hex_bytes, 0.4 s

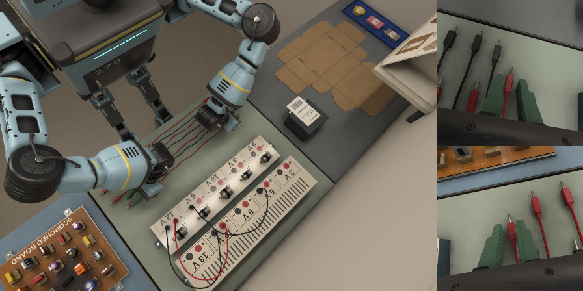R -225 885 160, -49 74 -46, -69 -1 72, 19. L 125 888 493, 48 74 46, 69 0 -72, 19. Base. Camera 923, 7 92 38, 100 -7 0

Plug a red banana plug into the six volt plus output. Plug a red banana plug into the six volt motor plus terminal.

7F78048097FE809801D457F7802810800800800D45800800800
